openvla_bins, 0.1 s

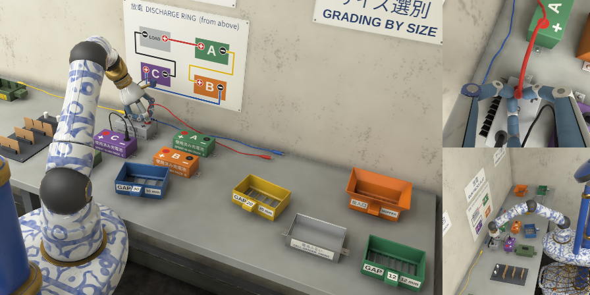R -256 -99 1578, 44 75 49, -49 66 -57, 9, tips 0 -12 131, 9 12 132, -10 -2 129. Base. Camera 1690, 6 -84 -54

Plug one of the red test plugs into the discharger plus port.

128 128 128 128 128 128 49 128 128 128 129 128 129 127 129 129 128 128 128
